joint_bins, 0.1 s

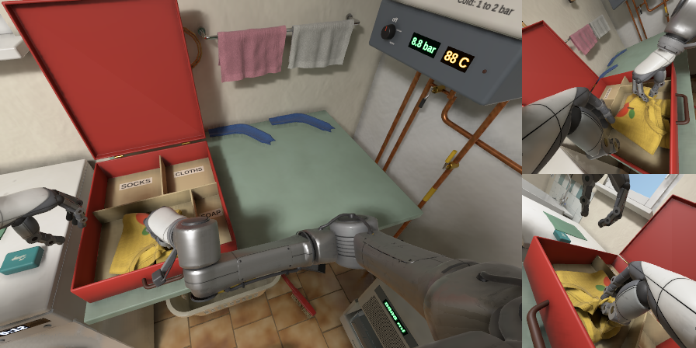R joints 43 15 -77 113 -3 -73 63, 489 169 83, 23 18 -96, 75 59 30, 0, tips 18 45 132, 26 62 136, 6 61 135, -11 56 132. L joints 11 96 -28 140 63 -35 25, 481 336 193, 6 -5 -100, -79 61 -8, 28, tips 15 -28 134, 25 -73 135, 6 -72 135, -11 -73 131. Torso joints 798. Base. Head -12 46. Camera 133 -13 648, 68 -14 -72, -20 -98 0

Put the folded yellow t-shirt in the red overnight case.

132 131 127 128 141 133 120 0 128 128 128 128 128 128 128 128 128 128 128 128 128 128 128 128 128 128 128 69 128 128 128 128 128 128 128 128 128 128 128 128 129 128 128 128 128 128
